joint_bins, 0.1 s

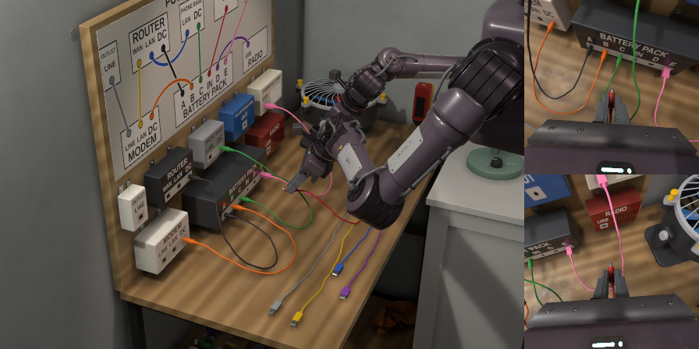R joints 31 34 -43 96 -48 -63 97, 585 -160 165, 57 -5 -82, -8 -100 0, 10. L joints 30 19 -60 88 -3 -81 82, 558 67 115, 53 22 -82, 37 -93 0, 10. Torso joints 860. Base. Camera -268 1436 1085, 48 -72 -50, -83 -55 -1

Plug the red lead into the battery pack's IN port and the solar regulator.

131 128 127 126 127 134 122 0 132 122 129 112 124 141 122 0 128 128 128 128
